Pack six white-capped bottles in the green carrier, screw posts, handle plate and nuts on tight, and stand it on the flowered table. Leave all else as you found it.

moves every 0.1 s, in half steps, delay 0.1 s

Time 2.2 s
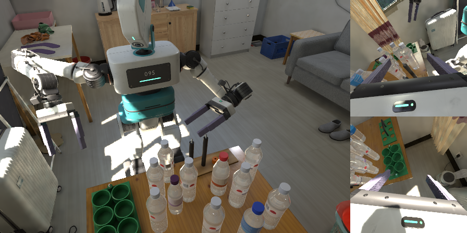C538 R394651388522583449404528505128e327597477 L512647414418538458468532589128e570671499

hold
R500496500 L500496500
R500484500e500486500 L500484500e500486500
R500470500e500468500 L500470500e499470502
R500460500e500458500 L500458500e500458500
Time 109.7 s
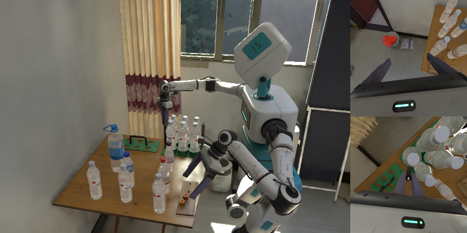C527 R479747703500600500551500414019e553684719 L511714512443582490482500598128e595690469

hold
hold
hold
hold
hold
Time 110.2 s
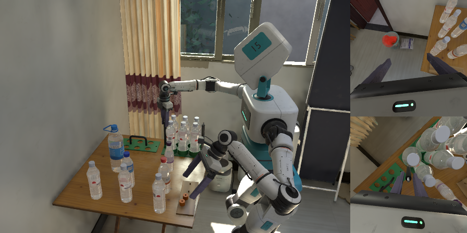C527 R480747703500600500551500414031e553684719 L511714512443582490482500598128e595690469

R498500498500494500500
R498500498500454500500
R500500500500412500500
R500500500500394500500
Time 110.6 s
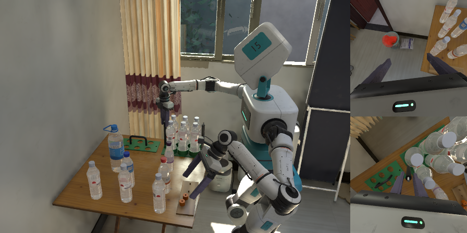C527 R479747703500600500577500436031e553684719 L511714512443582490482500598128e595690469

R500500500500390500500
R500500500500390500500
R500500500500390500500
R500500500500390500500
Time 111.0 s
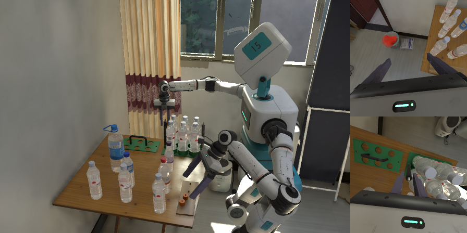C527 R479747703500600500600500503031e553683719 L511714512443582490482500598128e595690469

R500500498500388500500
R500500500500388502500
R500500500500390502500
R500500500500390500500
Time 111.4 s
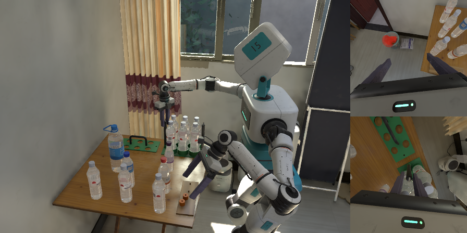C527 R479747703500600500564500577031e553683719 L511714512443582490482500598128e595690469

R500500500500390500500
R500500500500390500500
R500500500500390500500
R498500500500390500500
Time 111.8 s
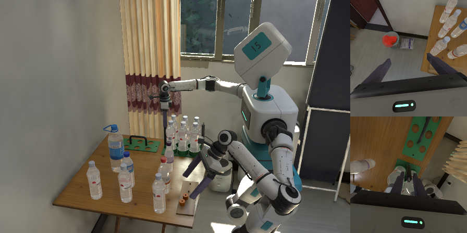C527 R479747703500600500486500599031e553682719 L511714512443582490482500598128e595690469

R498500500500390500500
R500500500500390500500
R502500500500390500500
R500500500500390500500
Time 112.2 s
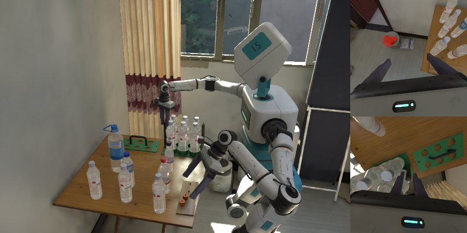C527 R479747703500600500412500547031e553682719 L511714512443582490482500598128e595690469

R500500500500390500500
R500500500500390500500
R500500500500398500500e500488502
R500500500500436500500
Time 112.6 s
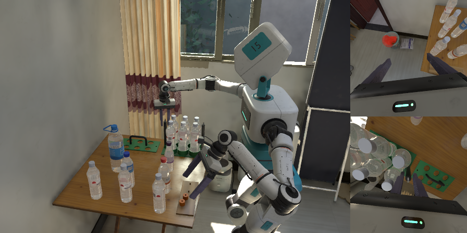C527 R479747703500600500403500476031e553682719 L511714512443582490482500598128e595690469

R500498502500478500500
hold
R500500500
R500500500500500500470
hold
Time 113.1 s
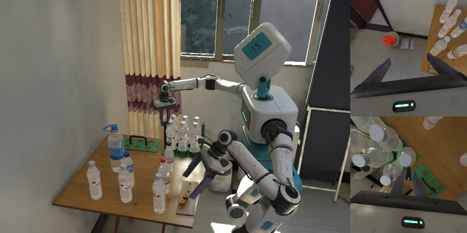C527 R479747703500600500409500458031e553680719 L511714512443582490482500598128e595690469

hold
hold
hold
hold
R500500500500508500500
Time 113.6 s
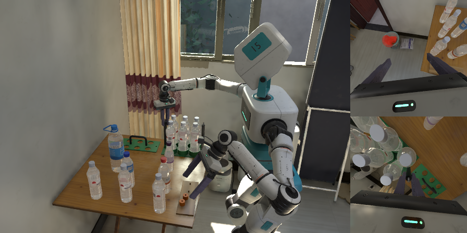C527 R479747703500600500409500458019e553680719 L511714512443582490482500598128e595690469

R500500500500548500500
R500500500500588500500
R500500500500606500500
R500500500500610500500
